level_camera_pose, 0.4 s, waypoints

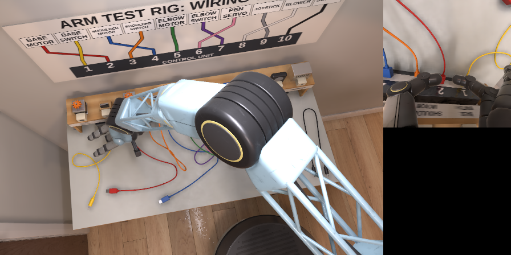R -222 1090 312, -15 98 10, -92 -10 -37, 21, tips 0 -23 158, 30 124 157, 0 21 160, -30 125 157. Base. Camera 1157, 0 96 30, 100 0 0
R444773328485598510408490463021t500500500i500500500m500500500r500500500 B500500500

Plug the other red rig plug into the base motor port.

R444751320482598504438492422029t500495500m500504501
